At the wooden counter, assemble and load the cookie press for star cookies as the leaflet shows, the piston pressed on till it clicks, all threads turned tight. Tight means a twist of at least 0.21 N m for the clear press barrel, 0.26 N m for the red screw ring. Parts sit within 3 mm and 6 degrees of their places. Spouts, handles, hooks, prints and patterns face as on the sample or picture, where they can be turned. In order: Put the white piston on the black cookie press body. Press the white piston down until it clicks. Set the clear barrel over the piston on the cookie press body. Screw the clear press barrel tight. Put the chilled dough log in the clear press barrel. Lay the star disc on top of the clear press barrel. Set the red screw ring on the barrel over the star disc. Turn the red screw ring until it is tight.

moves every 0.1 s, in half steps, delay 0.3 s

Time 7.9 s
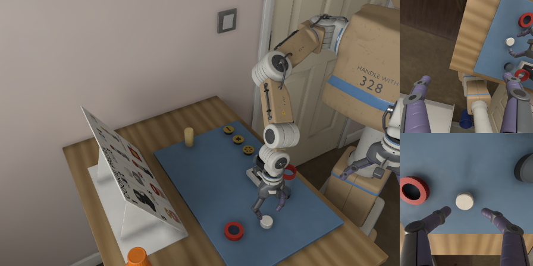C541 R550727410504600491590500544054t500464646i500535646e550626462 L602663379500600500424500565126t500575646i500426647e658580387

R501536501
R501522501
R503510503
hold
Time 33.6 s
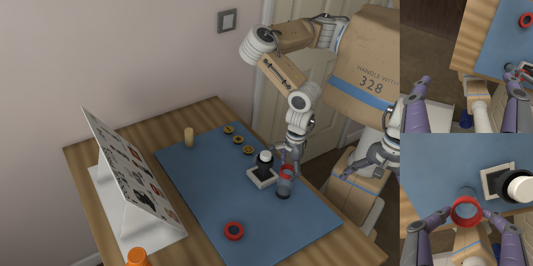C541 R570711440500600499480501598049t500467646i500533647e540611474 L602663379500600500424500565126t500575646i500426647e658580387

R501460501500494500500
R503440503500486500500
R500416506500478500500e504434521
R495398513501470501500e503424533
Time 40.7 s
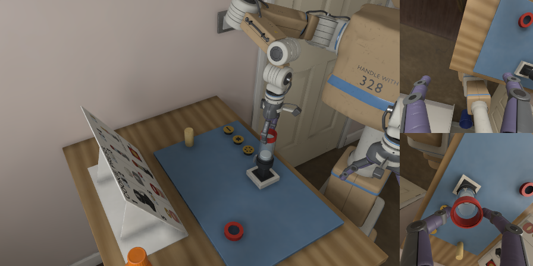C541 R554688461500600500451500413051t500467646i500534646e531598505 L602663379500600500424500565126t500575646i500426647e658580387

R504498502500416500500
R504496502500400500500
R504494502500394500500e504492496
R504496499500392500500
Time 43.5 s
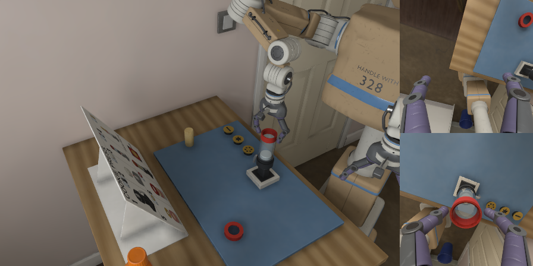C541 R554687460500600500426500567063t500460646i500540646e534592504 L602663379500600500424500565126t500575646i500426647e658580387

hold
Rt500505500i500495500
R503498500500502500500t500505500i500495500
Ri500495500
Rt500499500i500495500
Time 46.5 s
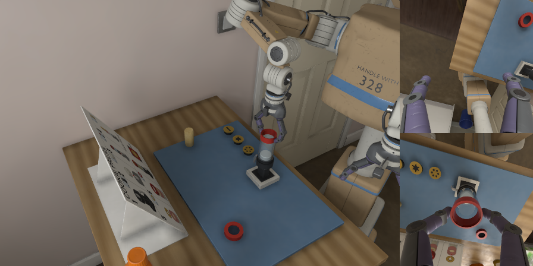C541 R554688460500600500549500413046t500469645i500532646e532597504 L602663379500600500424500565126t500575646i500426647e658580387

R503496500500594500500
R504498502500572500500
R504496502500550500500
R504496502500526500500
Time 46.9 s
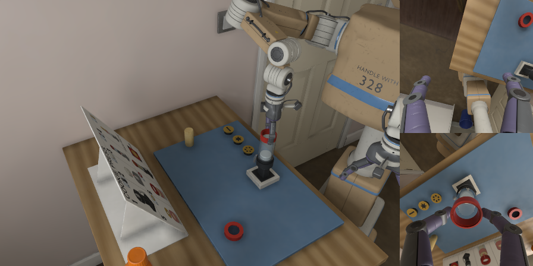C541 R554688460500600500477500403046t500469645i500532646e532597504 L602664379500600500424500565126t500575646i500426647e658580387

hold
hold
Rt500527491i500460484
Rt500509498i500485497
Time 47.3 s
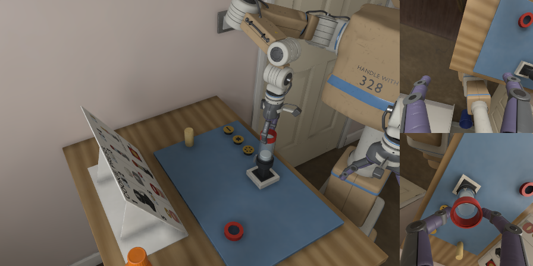C541 R554688461500600500448500415046t500469645i500532646e531598504 L602663379500600500424500565126t500575646i500426647e658580387

Rt500499500i500501500
R503496500500496500500t500497500i500503500
R503498500500480500500t500496500i500504500
R503498500500462500500t500494500i500506500e504496493
R504498502501436501500t500494500
R506496500500414500500t500497501
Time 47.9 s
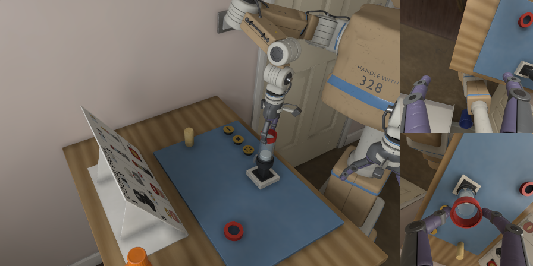C541 R554688460500600500451500413053t500465645i500534646e531598504 L602663379500600500424500565126t500575646i500426647e658580387

R506496500500402500500
R503496500500396500500e503494497
R503498500500390500500
R504498502500392500500
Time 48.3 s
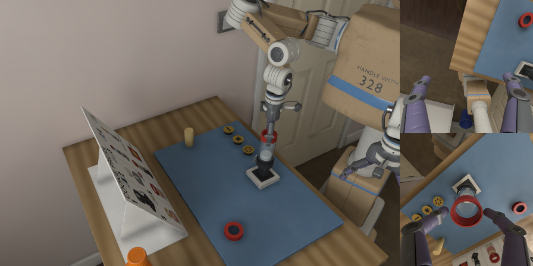C541 R554688460500600500498500400063t500460646i500539646e532597504 L602664379500600500424500565126t500575646i500426647e658580387

R506496500500392500500
R504496502500390500500e503494494
R503496500500392500500
R503496500499392501500
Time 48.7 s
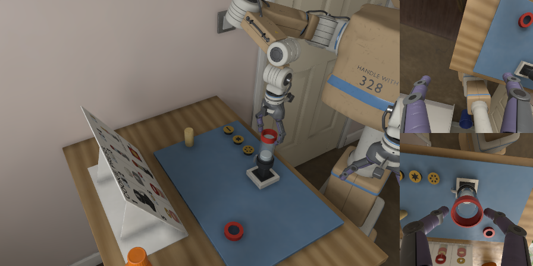C541 R554688461500600500569500428063t500460646i500540646e532596504 L602663379500600500424500565126t500575646i500426647e658580387

R504498502499392501500
R504498502500390500500e504494496
R503498500501392501500
R504496499501390501500
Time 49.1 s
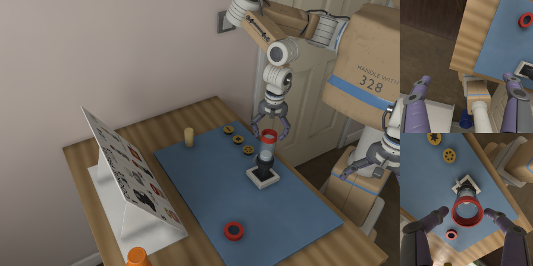C541 R554688460500600500600500497063t500460646i500540646e532596504 L602664379500600500424500565126t500575646i500426647e658580387

R506496500500390500500
R504496502500392500500e501496499
R504498502500390500500
R503498500500390500500
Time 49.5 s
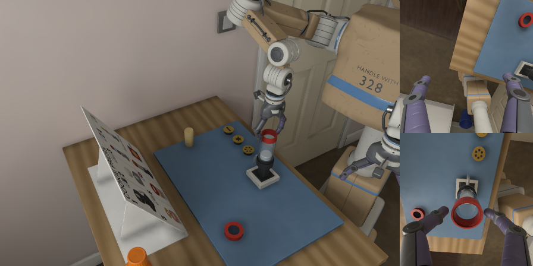C541 R554688460500600500573500568063t500460646i500540646e533594503 L602663379500600500424500565126t500575646i500426647e658580387

R503496500500390500500e501496499
R503496500500394500500
R504496502500398500500
R504498502500406500500
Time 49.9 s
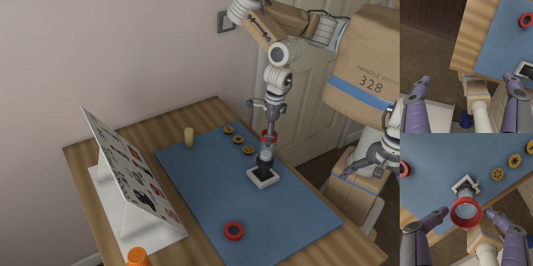C541 R554688460500600500504500600063t500460646i500540646e533593503 L602663379500600500424500565126t500575646i500426647e658580387

R504498502500428500500e501494499
R504498502500450500500
R504496499500474500500
hold
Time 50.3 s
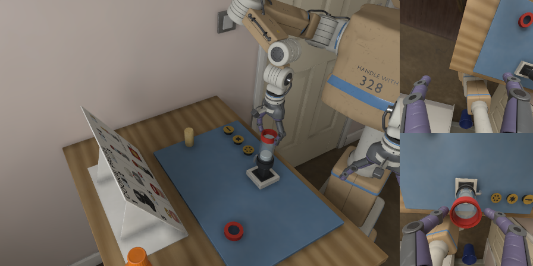C541 R554688460500600500438500579063t500460646i500540646e534593503 L602663379500600500424500565126t500575646i500426647e658580387

hold
hold
Rt500505500i500495501
hold
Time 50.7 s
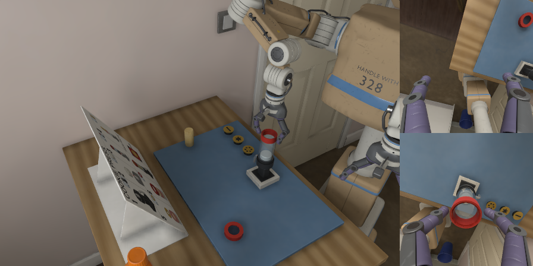C541 R554688460500600500426500568063t500460646i500540646e534592503 L602664379500600500424500565126t500575646i500426647e658580387

Rt500505500i500495500
Rt500505500i500495500
R504498502500502500500t500505500i500495500
Rt500499500i500495500
Rt500507499i500490498
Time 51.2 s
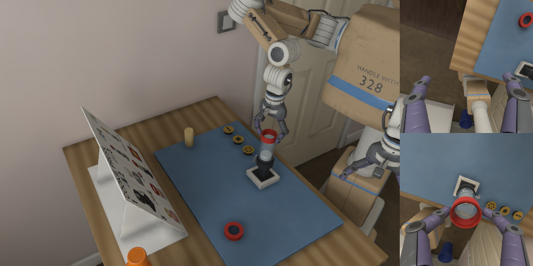C541 R554688460500600500427500568052t500465646i500534647e534592503 L602663379500600500424500565126t500575646i500426647e658580387

R504496502499504501500t500522494i500471491
R504496502499520501500t500535487i500456480
R504496502500540500500t500537484i500451475
R503496500500566500500t500537484i500450474
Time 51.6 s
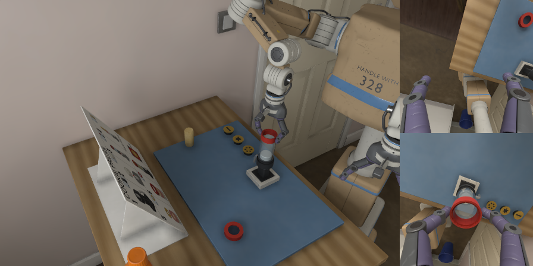C541 R554688460500600500428500569048t500467646i500532647e534592503 L602664379500600500424500565126t500575646i500426647e658580387

R503496500500586500500t500536485
R504496499500600500500i500449474e500502497
R506496500500608500500
R506496500500612500500
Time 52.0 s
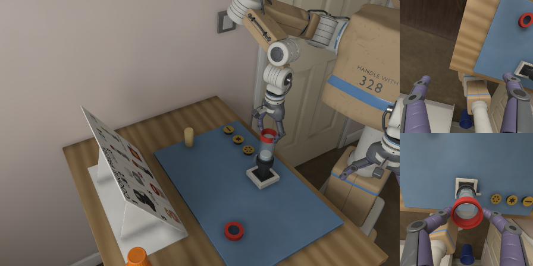C541 R554688461500600500463500593046t500469645i500532646e533594503 L602663379500600500424500565126t500575646i500426647e658580387

R504496502500612500500e499504499
R503496500500612500500
R503496500499610501500
R504496502499604501500
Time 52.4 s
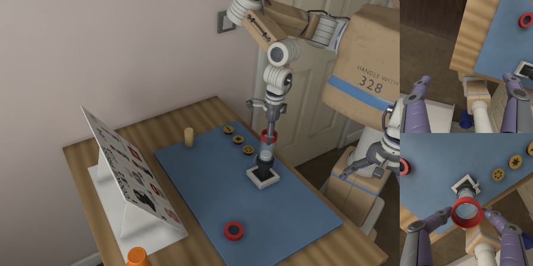C541 R554688461500600500539500592046t500469645i500532646e533594503 L602663379500600500424500565126t500575646i500426647e658580387

R504496502500594500500e502502496
R504496499500574500500
R504496499500550500500
R504496502500526500500
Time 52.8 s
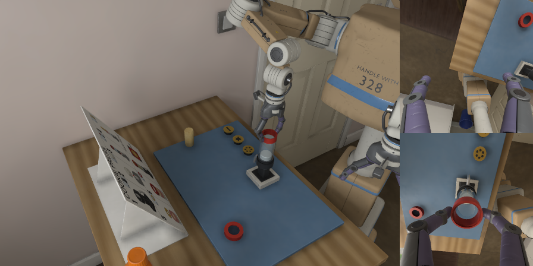C541 R554688461500600500591500541046t500469645i500532646e533595504 L602663379500600500424500565126t500575646i500426647e658580387

hold
hold
hold
hold
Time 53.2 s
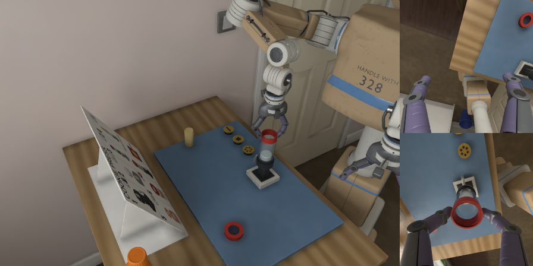C541 R554688461501600500598499519046t500469645i500532646e532595504 L602664379500600500424500565126t500575646i500426647e658580387

hold
R506494500
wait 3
R503494500500522503500
R503494500500542503500
R503494500500534500500
hold
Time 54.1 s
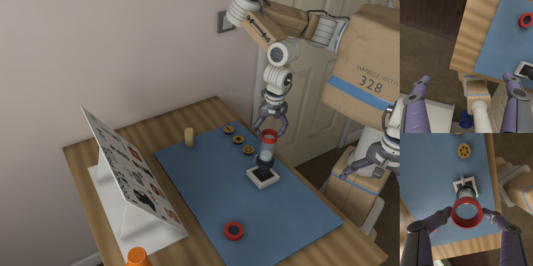C541 R554688461500600500599500514046t500469645i500532646e533595503 L602663379500600500424500565126t500575646i500426647e658580387

hold
hold
R504496502499524501500
R504496502500542500500
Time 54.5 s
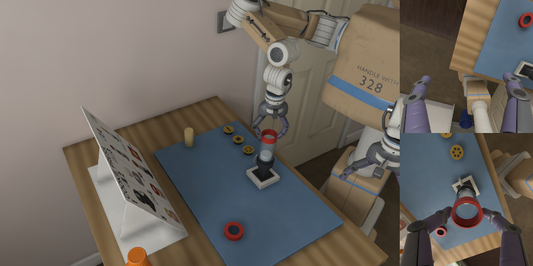C541 R554688460500600500600500499046t500469645i500532646e532596504 L602663379500600500424500565126t500575646i500426647e658580387

R504494502501534501500
hold
R504496499
hold
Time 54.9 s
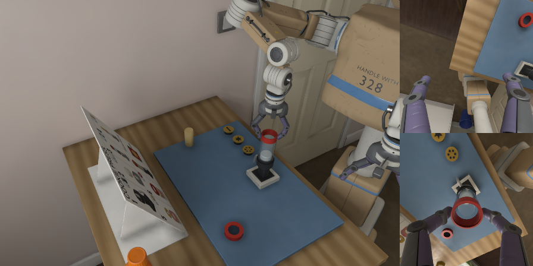C541 R554688461500600500598500481046t500469645i500532646e532596504 L602663380500600500424500565126t500575646i500426647e658580387

Rt500527490i500459483
Rt500510498i500485497
Rt500499500i500501500
R503496500500502500500t500497500i500503500
R503494500t500495500i500504500
R503484500t500490500i500508500e504488502
R504470502t500491500i500508500e505478509
R501454504t500495500i500505500
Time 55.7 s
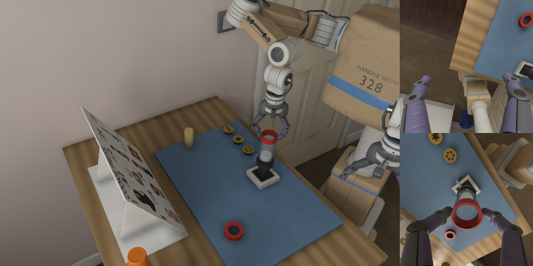C541 R554688461500600500598500480052t500466646i500535647e532596504 L602663379500600500424500565126t500575646i500426647e658580387

R493444510i500501500
R468454525
R442474541500502500500
R423498556
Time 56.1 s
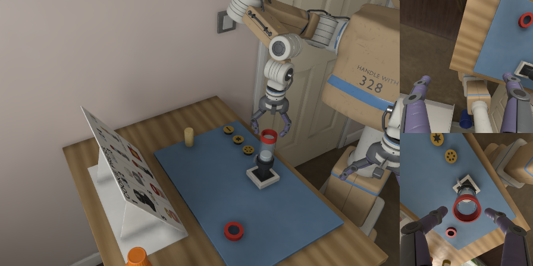C541 R554681461500600500598500479067t500458646i500542647e534591507 L602664379500600500424500565126t500575646i500426647e658580387

R415516561
R415526561501502501500e494532561
R416532560e497532552
R418536559500502503500e499534545
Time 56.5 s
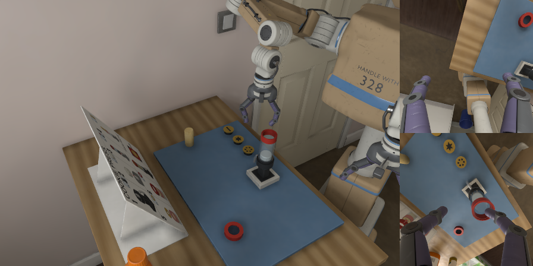C541 R541678470501600499598499479067t500458646i500541647e532595523 L602663380500600500424500565126t500575646i500426647e658580387

R418540559
R418542559501502504500
R419544557
R419546557503504503500
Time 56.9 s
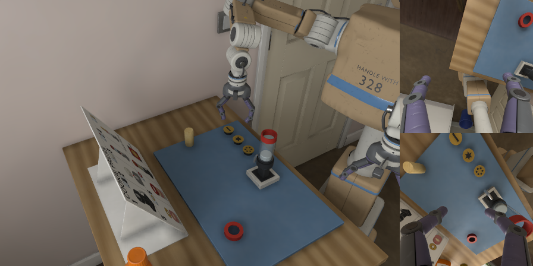C541 R522685482501600499597499477067t500458646i500541647e532602534 L602663379500600500424500565126t500575646i500426647e658580387

R418550559
R421550556500502503500
R422550554e491536484
R428550552501502504500e488542476
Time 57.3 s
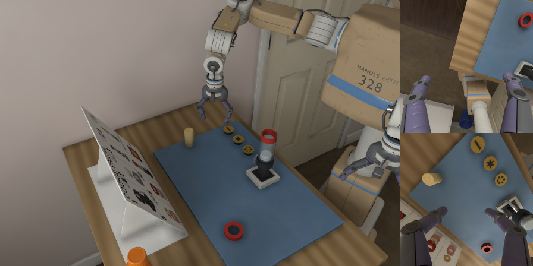C541 R505695494501600500597499475067t500458646i500541647e531608536 L602663380500600500424500565126t500575646i500426647e658580386

R439546544e487542469
R458536529e490536469
R477526516500500503500e491524476
R493510507
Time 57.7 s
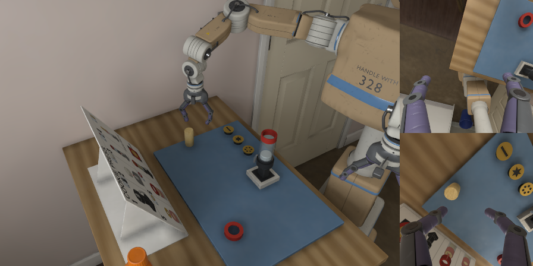C541 R489706505501600500597499474067t500458646i500541647e529616533 L602663380500600500424500565126t500575646i500426647e658580386

hold
hold
hold
R504498499
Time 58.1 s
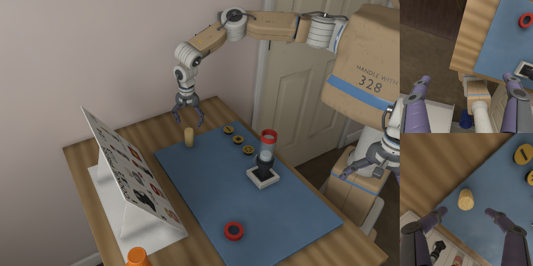C541 R484711508500600500597500474067t500458646i500541647e529619531 L602663379500600500424500565126t500575646i500426647e659580386

hold
R506502500t500505500i500495500
R504510502
R504524502t500505500i500495500
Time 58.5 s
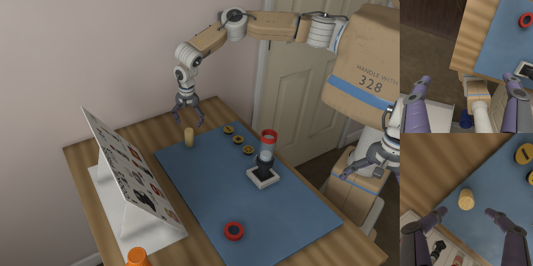C541 R484711508500600500597500474067t500458646i500541647e529619531 L602663379500600500424500565126t500575646i500426647e658580386

R506538500t500503500i500495499
R507538502500502500500t500514498i500479496
R504528502t500506500i500491499
R503514500t500499501i500503501
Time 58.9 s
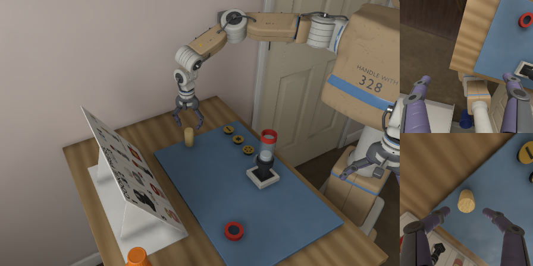C541 R484717508500600500597500474056t500463646i500536647e528621529 L602663379500600500424500565126t500575646i500426647e658580386

Ri500511502
Ri500508501
Rt500498500
hold
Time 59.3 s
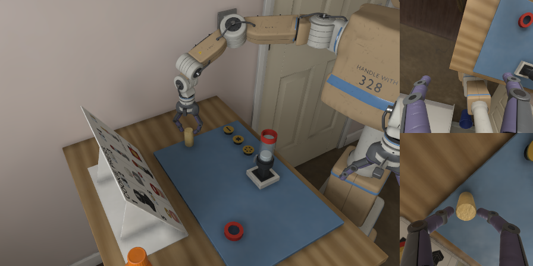C541 R484722508500600500596500473048t500467646i500531646e528624527 L602663379500600500424500565126t500575646i500426647e658580386

Rt500506500i500495500
Rt500505500i500495500
Rt500506500i500495500
Rt500506500i500495500
Rt500506500i500495500
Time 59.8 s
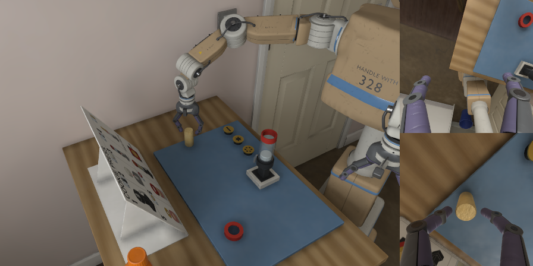C541 R484721508500600500596500473046t500469646i500531647e528624528 L602663379500600500424500565126t500575646i500426647e658580386

Rt500506500i500495500
Rt500503500i500495500
Rt500503499i500495499
R506490500t500504498
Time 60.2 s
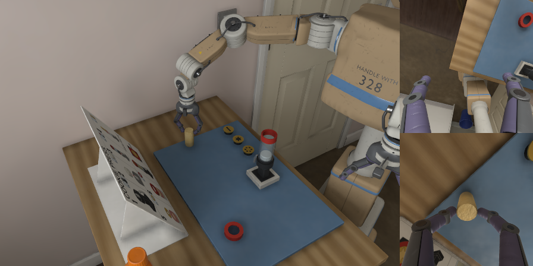C541 R484721508500600500596500473035t500475647i500527647e528624528 L602663379500600500424500565126t500575646i500426647e658580386

R506476500t500506498i500494498
R516456493t500505499
R532434481
R550420469500498500500
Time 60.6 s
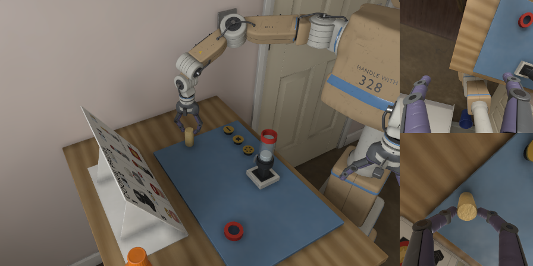C541 R484720508500600500596500473033t500476646i500526647e528623528 L602664379500600500424500565126t500575646i500426647e658580386

R565416461
R575414454
R576418450e505466509
R578420448e503458494
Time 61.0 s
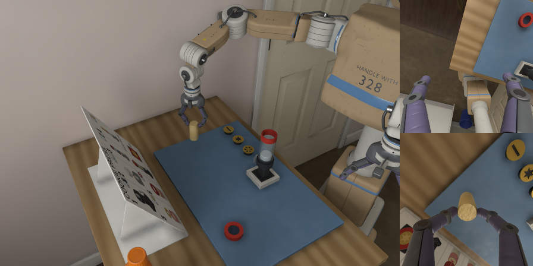C541 R492705502499600500597500474032t500477646i500526646e530616536 L602663380500600500424500565126t500575646i500426647e659580386

R581422448500498497500e503448486
R585424447e503442477
R583428449e505440470
R586428446e507438463
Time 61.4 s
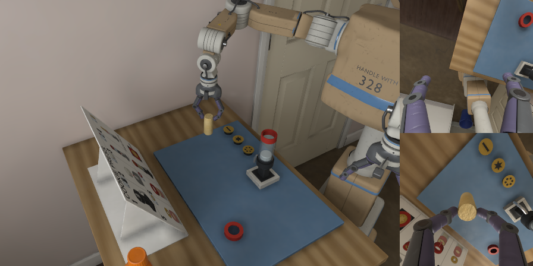C541 R507689492499600499597501475032t500477646i500525646e532608538 L602664379500600500424500565126t500575646i500426647e658580387

R586430446501498499500e511430456
R589432443e515426452
R589436443500498497500e521426447
R591442442e526430446
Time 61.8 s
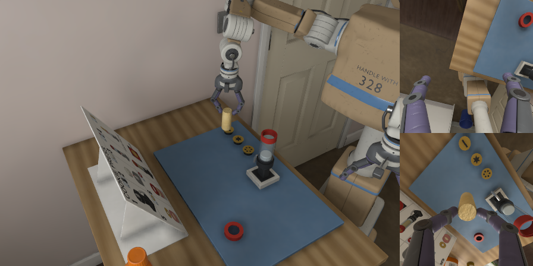C541 R524675481498600500597501476031t500477646i500525646e533596532 L602663379500600500424500565126t500575646i500426647e658580387

R592446440e527440441
R591458442e524454438
R583478449500498497500
R565498461
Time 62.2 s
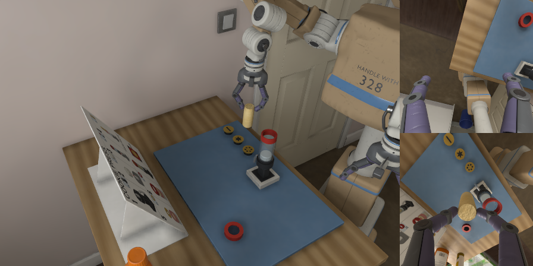C541 R542663469498600500597502476031t500478646i500525646e539581522 L602664379500600500424500565126t500575646i500426647e658580387

R539514477
R519516491
R509508497
hold
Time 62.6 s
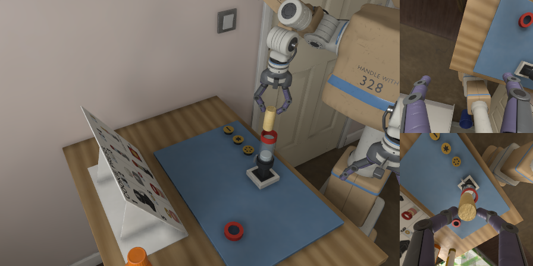C541 R554662461499600500597501477031t500478646i500525646e541577512 L602664379500600500424500565126t500575646i500426647e658580387

hold
hold
hold
hold
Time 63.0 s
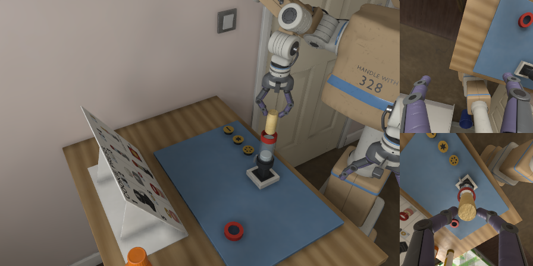C541 R554664460500600500597500477031t500478646i500525646e541578511 L602663380500600500424500565126t500575646i500426647e658580387

R503500500
hold
hold
R506496500
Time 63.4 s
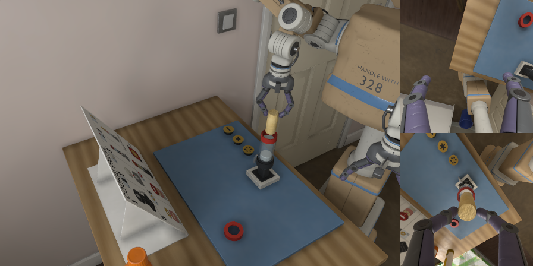C541 R554664460500600500597500477031t500478646i500525646e541578511 L602663379500600500424500565126t500575646i500426647e658580387

hold
R506498500
R501508501
R501520501
R503538503
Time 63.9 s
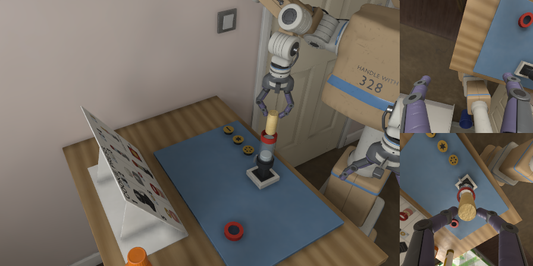C541 R555664460500600500597500477031t500478646i500525646e541578511 L602663379500600500424500565126t500575646i500426647e658580387

R503554503
R503560500
R504554499e486528477
R504542502e492520483
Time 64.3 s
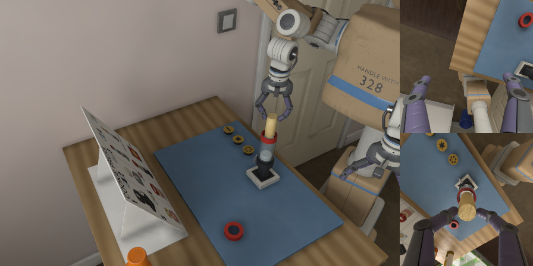C541 R554671460500600500597500477031t500478646i500525646e538582508 L602663379500600500424500565126t500575646i500426647e658580387

R506526503
R504508502
hold
hold
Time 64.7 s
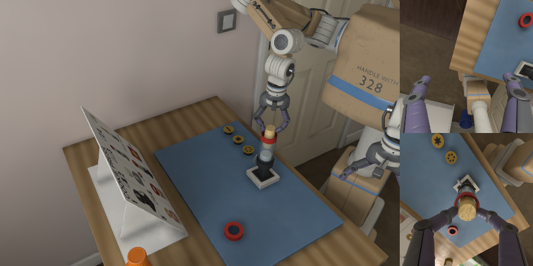C541 R554682460500600500597500477031t500478646i500525646e536587505 L602664379500600500424500565126t500575646i500426647e658580387

hold
Rt500502500i500498500
Rt500499500i500499500
Rt500498500i500502500
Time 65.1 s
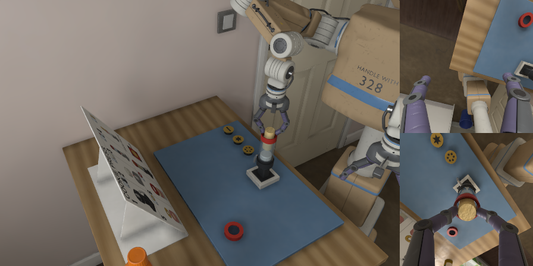C541 R554683461500600500597500477031t500478646i500525646e536587505 L602663379500600500424500565126t500575646i500426647e658580387

R506498500500498500500t500496500i500504500
Rt500488500i500511500
R504496502t500488500i500509500
R501484501i500507500
